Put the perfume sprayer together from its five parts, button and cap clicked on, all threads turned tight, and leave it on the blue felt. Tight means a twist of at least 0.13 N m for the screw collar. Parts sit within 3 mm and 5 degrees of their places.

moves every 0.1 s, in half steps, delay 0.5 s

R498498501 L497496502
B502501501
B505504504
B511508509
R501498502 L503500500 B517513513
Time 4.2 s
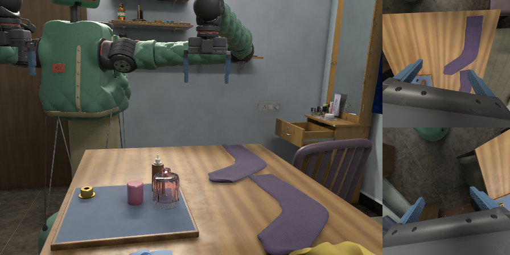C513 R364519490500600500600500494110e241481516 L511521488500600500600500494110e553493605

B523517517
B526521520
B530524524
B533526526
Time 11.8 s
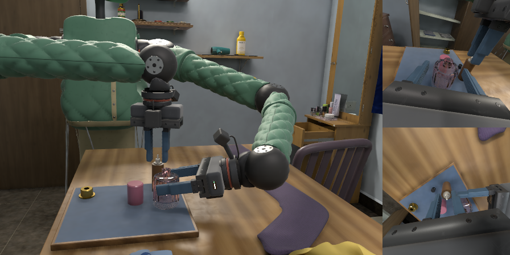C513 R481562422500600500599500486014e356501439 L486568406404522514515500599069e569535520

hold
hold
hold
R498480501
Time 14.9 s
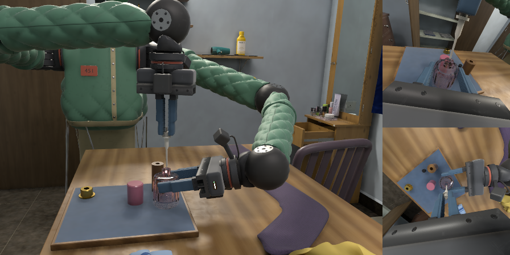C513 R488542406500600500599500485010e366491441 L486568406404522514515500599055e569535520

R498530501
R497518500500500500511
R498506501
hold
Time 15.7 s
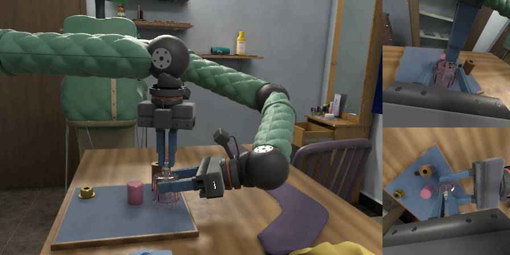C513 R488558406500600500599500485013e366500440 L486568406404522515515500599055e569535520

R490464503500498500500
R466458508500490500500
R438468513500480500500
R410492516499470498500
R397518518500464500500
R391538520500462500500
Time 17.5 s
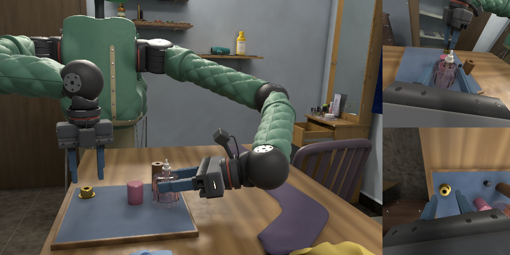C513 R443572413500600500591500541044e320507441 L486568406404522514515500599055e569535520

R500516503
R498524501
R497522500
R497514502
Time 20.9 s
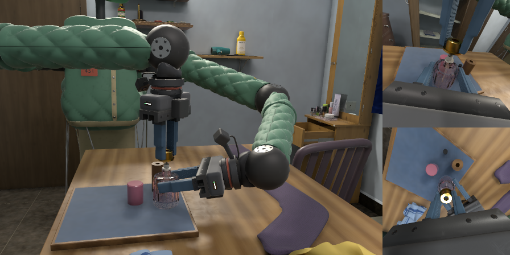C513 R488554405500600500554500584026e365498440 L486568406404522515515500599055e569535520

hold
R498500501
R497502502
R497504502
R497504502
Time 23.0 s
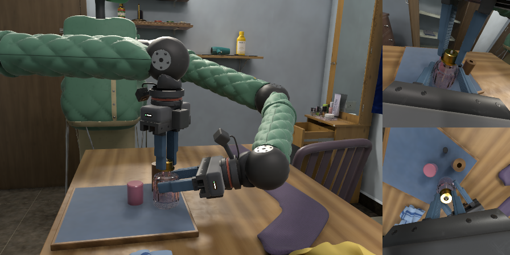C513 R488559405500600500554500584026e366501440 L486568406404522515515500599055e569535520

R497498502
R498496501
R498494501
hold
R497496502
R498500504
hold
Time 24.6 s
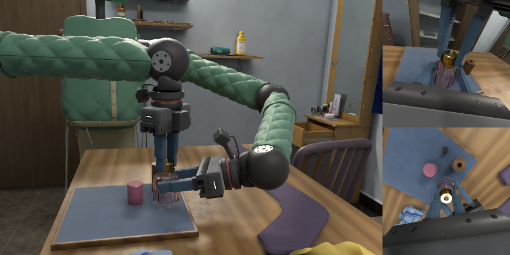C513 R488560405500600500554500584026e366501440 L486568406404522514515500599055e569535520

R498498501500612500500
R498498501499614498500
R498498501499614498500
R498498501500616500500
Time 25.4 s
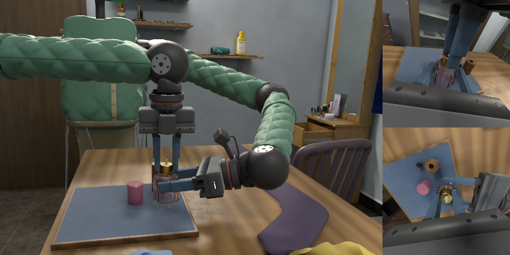C513 R488561405500600500600500504026e366502440 L486568406404522514515500599055e569535520

R498498501500614500500
R498500501500612500500
R498498501500616500500
R498498501500614500500
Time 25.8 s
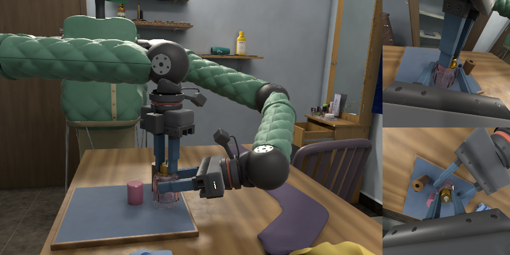C513 R488561405500600500571500429026e366502440 L486568406404522514515500599055e569535520

R498498501500614500500
R498498501500614500500
R498498501500616500500
R498498501500616500500
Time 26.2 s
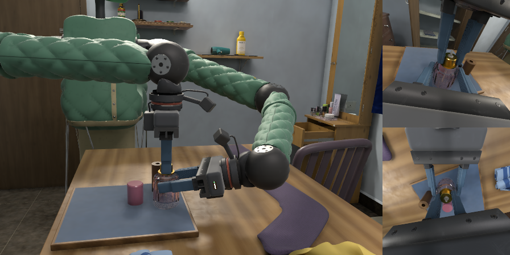C513 R488561405500600500497500400026e366501440 L486568406404522514515500599055e569535520

R498498501500614500500
R498498501500616500500
R498498501500614500500
R498498501500616500500
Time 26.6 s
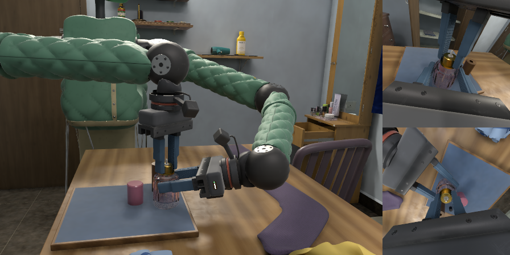C513 R488561406500600500426500433026e366501440 L486568406404522514515500599055e569535520

R498498501500614500500
R498498501500616500500
R498498501500616500500
R498498501500612500500
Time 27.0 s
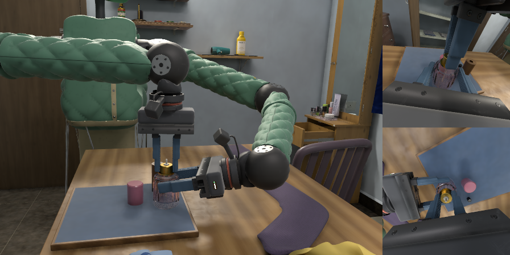C513 R488561406500600500400500508026e366501440 L486568406404522514515500599055e569535520

R498498501500606500500
R498498501500572500500
hold
R498498501500506500500
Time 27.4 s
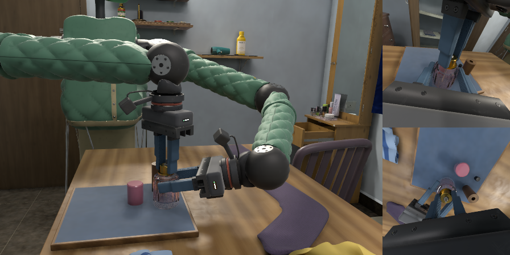C513 R488561406500600500437500577026e366501440 L486568406404522514515500599055e569535520

hold
R498498501500500500510
R498498501500500500508
hold
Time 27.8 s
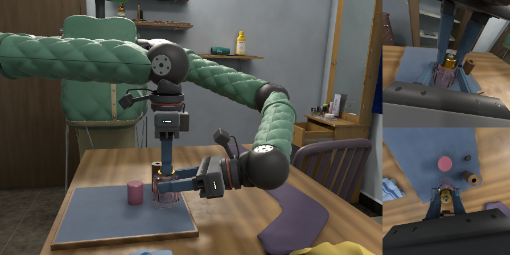C513 R488561405500600500493500600026e366502440 L486568406404522514515500599055e569535520

hold
R497496502500498500500
R497494502500478500500
R497494502500452500500
R498494501499424498500
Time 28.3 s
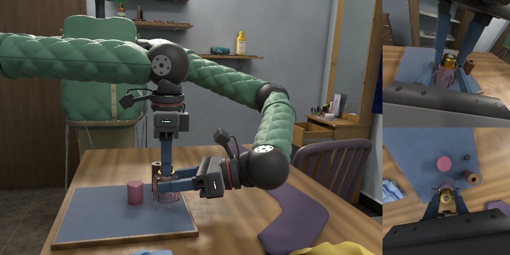C513 R488561405500600500494500600035e366502440 L486568406404522514515500599055e569535520

R498496501499402498500
R497496502500390500500
R497496502500386500500
R498496501500384500500
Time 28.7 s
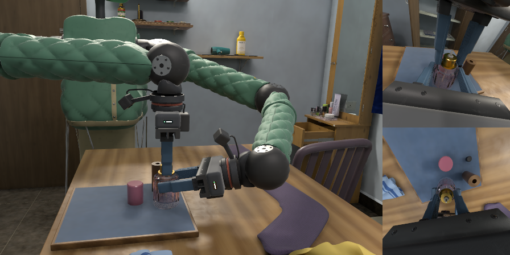C513 R488561405499600500484500599034e366502440 L486568406404522514515500599055e569535520

R498498501500386500500
R500498503500384500500
R497496502500386500500
R497496502500386500500
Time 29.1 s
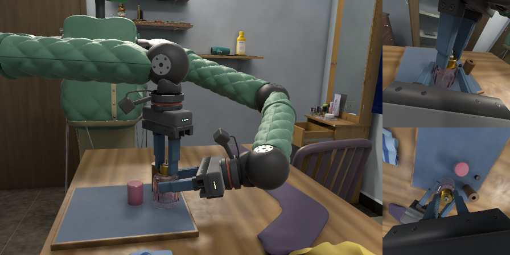C513 R488561405500600500425500566034e366502440 L486568406404522514515500599055e569535520

R497496502500384500500
R498496501500386500500
R498496501499386498500
R498498501499386498500
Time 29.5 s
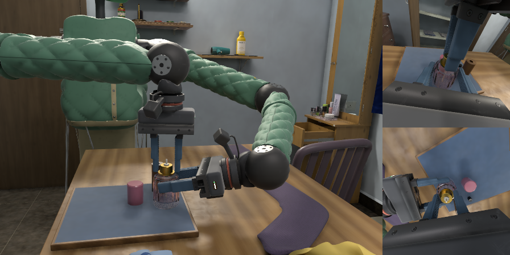C513 R488561405500600500400500490034e366502440 L486568406404522514515500599055e569535520

R497498502500384500500
R497496502500386500500
R498496501500386500500
R498496501500386500500
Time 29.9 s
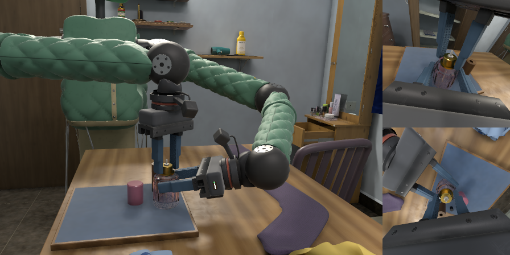C513 R488561405499600500438500422034e366502440 L486568406404522514515500599055e569535520

R498498501500392500500
R497496502500408500500
R497496502500432500479
R498496501500466500500
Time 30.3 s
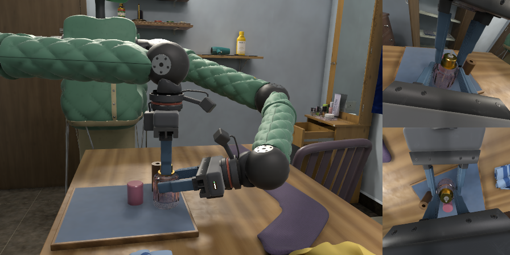C513 R488561405500600500515500401034e366502440 L486568406404522514515500599055e569535520

R498498501500488500500
hold
R498498501500508500500
R498498501500532500500
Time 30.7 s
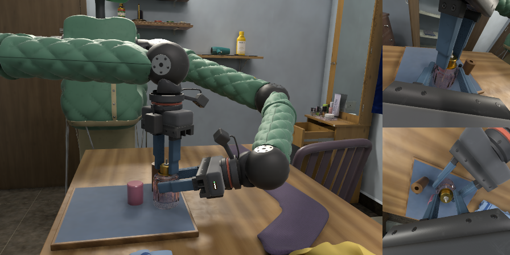C513 R488561405500600500576500435034e366502440 L486568406404522514515500599055e569535520

R498498501500560500500
R498500501500588500500
R498500501500608500500
R498500501499614498500
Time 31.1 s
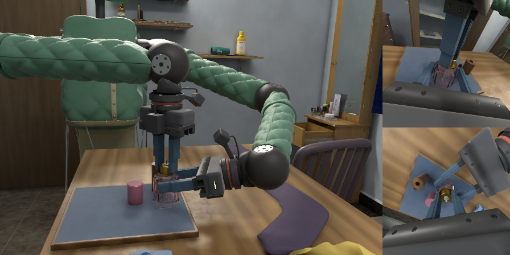C513 R488561405500600500582500443026e366502440 L486568406404522514515500599055e569535520

R498500501499616498500
R498500501500616500500
R498498501500618500500
R498500501500618500500
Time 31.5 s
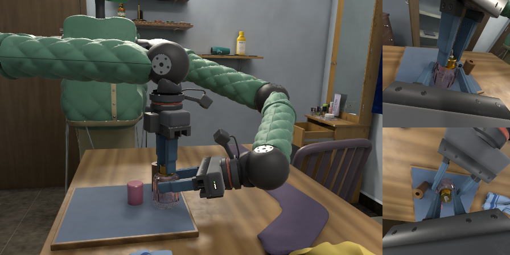C513 R488561405499600500548500412026e366502440 L486568406404522514515500599055e569535520

R498500501499618498500e516504501
R498500501499616498500
R498500501500618500500
R498500501500614500500
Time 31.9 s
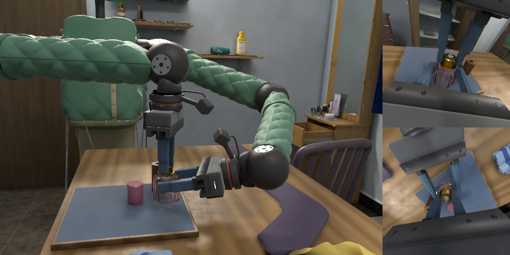C513 R488561405499600500469500405026e366502440 L486568406404522514515500599055e569535520

R498500501500616500500
R498500501500618500500
R498498501500616500500
R498500501500618500500
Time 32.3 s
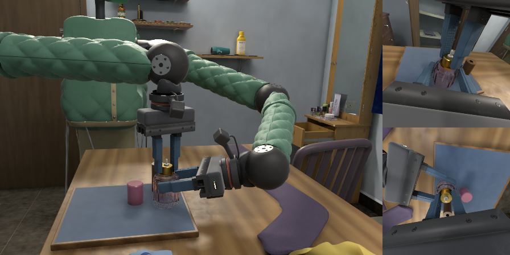C513 R488561406500600500409500458026e366501440 L486568406404522514515500599055e569536520

R497500500500614500500
R497500500500614500500
R497498500500604500500
R498498501500584500500
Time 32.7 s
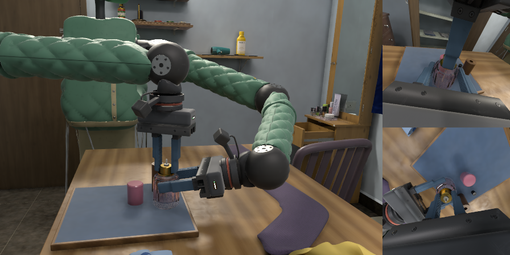C513 R488561406500600500407500537025e366501440 L486568406404522514515500599055e569536520

R498498501500554500500
R498498501500526500500
hold
hold
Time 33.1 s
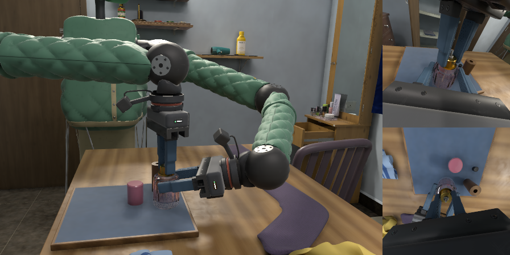C513 R488561406500600500462500593025e366501440 L486568406404522514515500599055e569536520

R498498501500500500510
R497498502500500500508
hold
hold
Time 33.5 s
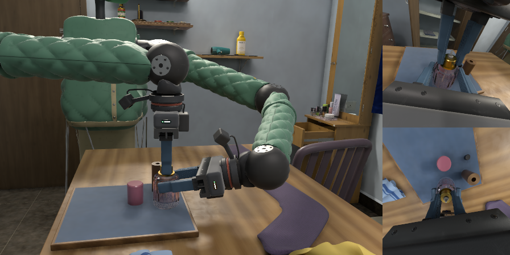C513 R488561405500600500494500600025e366501440 L486568406404522514515500599055e569536520

R498496501500494500500
R498494501500476500500
R498494501500452500500
R497494502500422500500
R497496502499400498500
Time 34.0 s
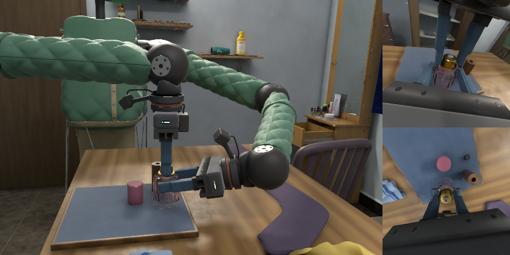C513 R488562406500600500494500600033e366501440 L486568406404522514515500599055e569536520

R498496501499388498500
R498496501500386500500
R498496501500384500500
R497498502500384500500
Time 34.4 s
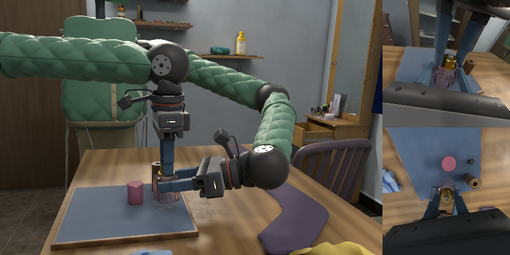C513 R488561405500600501471499596033e366501440 L486568406404522514515500599055e569536520

R497498502499386498500
R497496502499388498500
R498496501500386500500
R498496501500386500500
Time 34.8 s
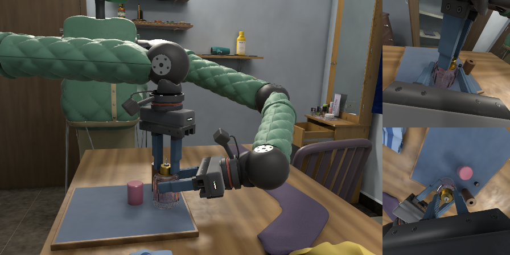C513 R488561405500600501412499548033e366501440 L486568406404522515515500599055e569536520

R500498503500384500500
R497498502499384498500
R497496502500386500500
R497496502500386500500
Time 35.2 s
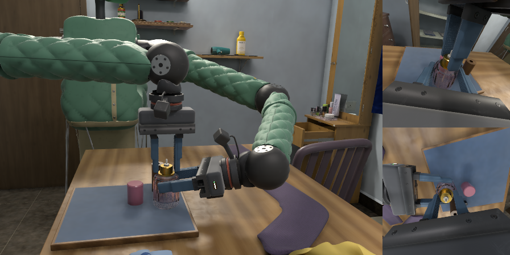C513 R488561405500600500405500469033e365502440 L486568406404522515515500599055e569536520

R500496503500384500500
R498498501500386500500
R498496501500386500500
R497496502500398500500
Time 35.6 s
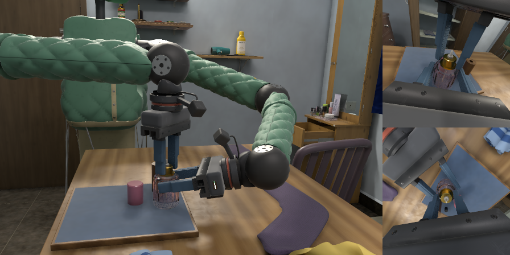C513 R488561405500600500457500410033e366502440 L486568406404522514515500599055e569536520

R497496502500420500500
R498496501500452500479
R498498501502478499500
hold
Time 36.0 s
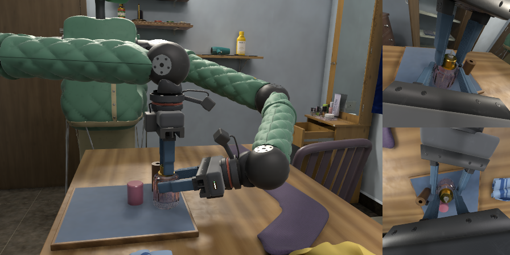C513 R488561405499600500536500407033e366502440 L486568406404522514515500599055e569536520

hold
hold
hold
R497498500500514500500
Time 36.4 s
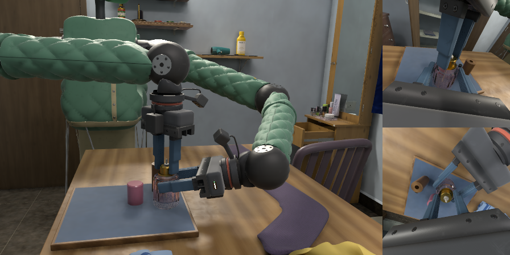C513 R488561405500600500576500435032e366502440 L486568406404522514515500599055e569536520

R498498501500538500500
R498498501498568501500
R498500501498594501500
R497500500500610500500
R497500500499612498500
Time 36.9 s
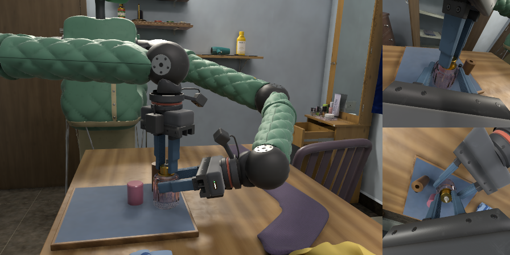C513 R488561406500600500576500435026e366502440 L486568406404523514515500599055e569535520

R497498500499614498500
R498498501500614500500
R498498501500616500500
R497498502500614500500
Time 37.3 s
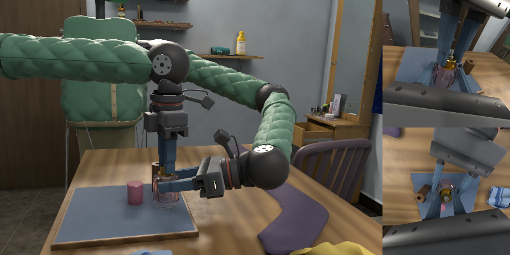C513 R488561406500600500533500406026e366502440 L486568406404522514515500599055e569536520

R497498502500614500500
R497498502500616500500
R498498501500614500500e517502503
R498498501500614500500
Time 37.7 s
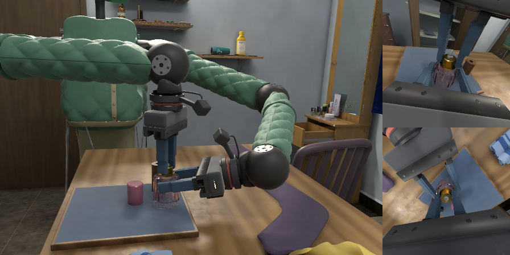C513 R488561405500600500455500411026e366502440 L486568406404523514515500599055e569535520

R498498501500614500500
R498498501500616500500
R498498501500614500500
R498498501500612500500
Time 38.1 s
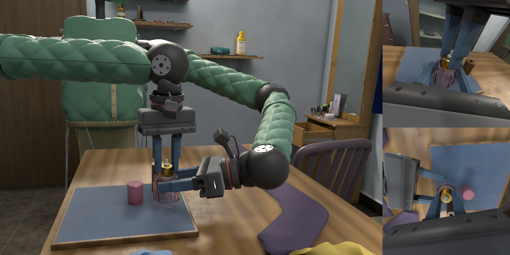C513 R488561405500600500404500471026e366502440 L486568406404523515515500599055e569535520

R498498501500596500500
R498498501500574500500
R498498501500548500500
R498498501500530500500
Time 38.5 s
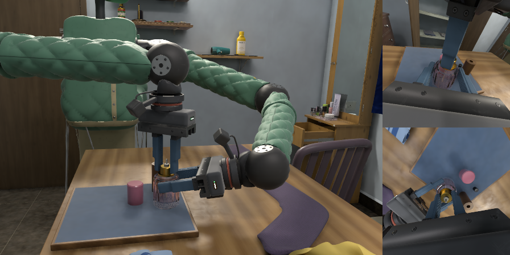C513 R488561405500600500413500549026e366501440 L486568406404522515515500599055e569535520

R498498501499516498500
R498498501499510498500
hold
hold
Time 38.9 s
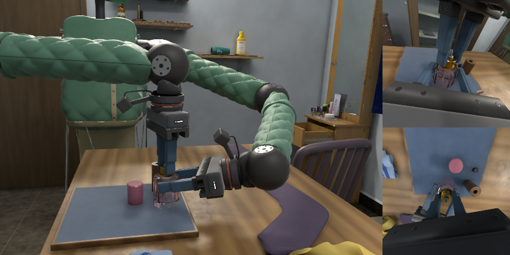C513 R488561405500600500456499590026e366501440 L486568406404522515516500599055e569535520

R498498501500502500510
R498498501500502500509
hold
hold
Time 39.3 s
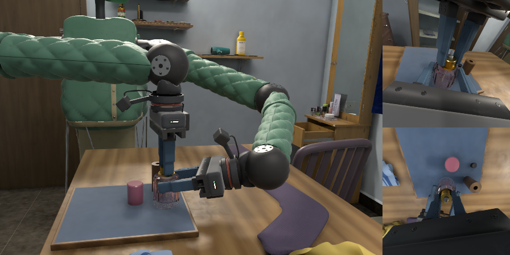C513 R488561406500600500466500594026e365501440 L486568406404523515515500599055e569535520

R497492502
R497484502
R498472501500496500500
R498458501500482500500
R498450504500462500500
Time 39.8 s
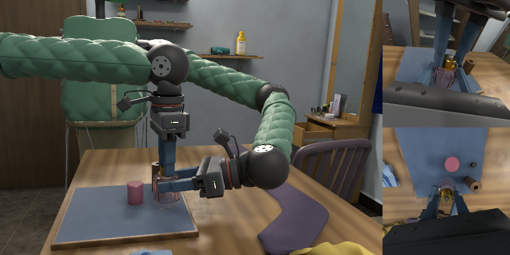C513 R488562405500600500467500594035e366501440 L486568406404523514515500599055e569535520

R488450511500432500500
R477456522500408500496
R457466539499392498500
R444476556499382498500
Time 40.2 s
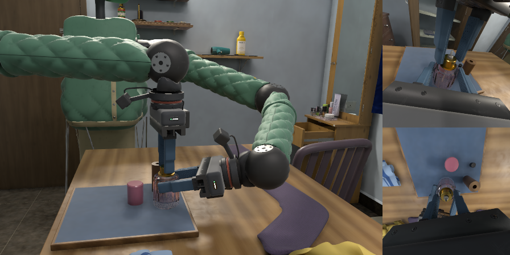C513 R488559405500600500466500594035e366500440 L486568406404523514515500599055e569535520

R439504559500382500500
R443530557501380502500
R454560546501380502500
R468572534500380500500
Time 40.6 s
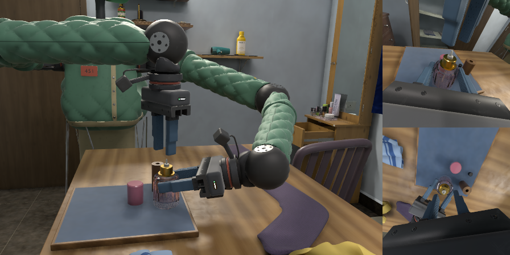C513 R486550407500600500430499571035e363495440 L486568406404523515515500599055e569535520

R478578521500388500500
R485572513500402500500
R493560508500434500500
R496544505500460500500
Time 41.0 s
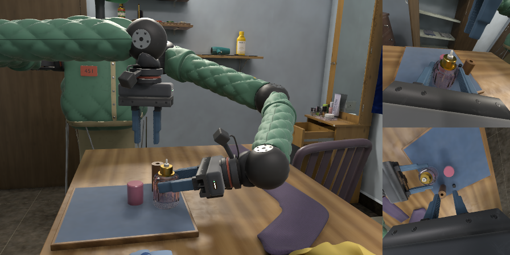C513 R475551418500600500400500496031e350497439 L486568406404523514515500599055e569535520

R497528502500482500500
R498516501
hold
hold
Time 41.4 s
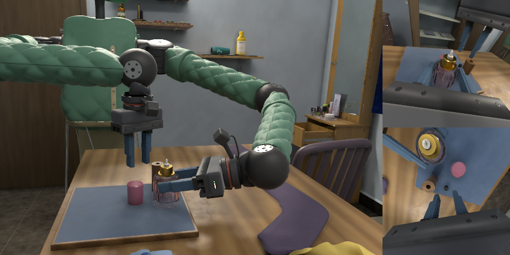C513 R470566423500600500433500426031e344505439 L486568406404523514515500599055e569535520

hold
hold
R496504501
R496512501
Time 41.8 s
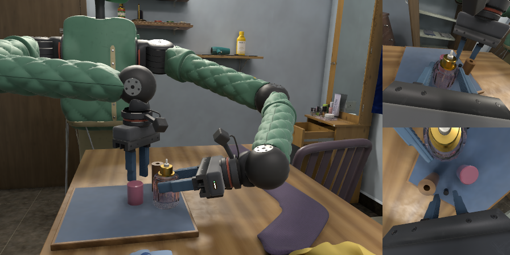C513 R470574423500600500447500415031e344509439 L486568406404523514515500599055e569535520

R497518502
R500516503
R498512501
R498506501
hold
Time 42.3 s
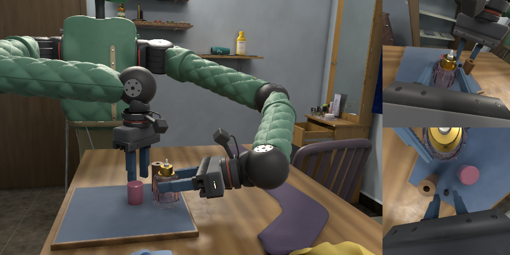C513 R470574423500600500447500415031e344509439 L486568406404523514515500599055e569535520

hold
R498496501500500500469
hold
hold
